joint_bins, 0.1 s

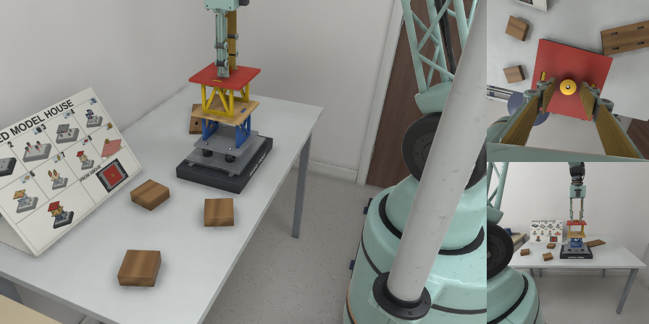R joints 3 22 111 0 47 -33, 687 -37 340, 0 0 -100, 50 -87 0, 56. Torso joints 111. Base. Camera -131 674 722, 60 -57 -55, -69 -73 1

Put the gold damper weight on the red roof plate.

128 126 126 128 132 128 81 128 128 128 128
